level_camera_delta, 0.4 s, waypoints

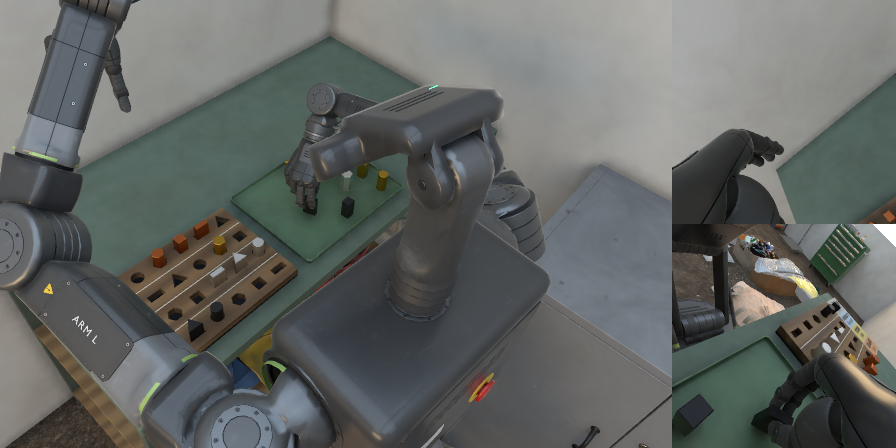R 6 939 885, 0 100 0, -38 0 -92, 7, tips 15 35 124, 24 56 126, 6 57 125, -10 40 60, -20 40 54. L -311 538 722, 0 100 0, 69 0 -72, 96, tips 15 12 123, 21 -106 124, 4 -106 125, -13 -107 122, -28 -104 102. Base. Camera 992, 5 75 66, 100 -7 0

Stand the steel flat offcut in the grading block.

R500467499500503500493t501514496i498492497m499492497r500500497l500500498 L500500500 B500500500
